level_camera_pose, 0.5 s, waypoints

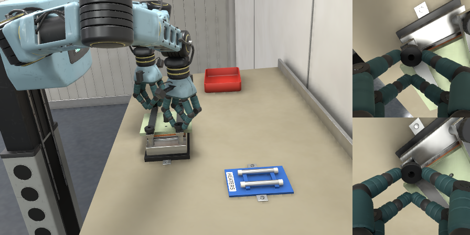R -21 429 888, 0 100 0, -78 0 62, 22, tips 18 -18 131, 19 19 131, -19 6 126, -19 -6 126. L -121 430 1036, -1 100 0, 87 1 -50, 22, tips 18 19 130, 19 -19 131, -19 -6 127, -19 6 127. Base. Camera 530, -4 42 91, 100 9 0
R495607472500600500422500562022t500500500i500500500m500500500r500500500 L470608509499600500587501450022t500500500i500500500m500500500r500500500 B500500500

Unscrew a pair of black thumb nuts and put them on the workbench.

R489607472500600500423500436007t500509497i500487496m500495498r500504498 L475607510500600499567500574008t500492498i500514496m500505498r500495498
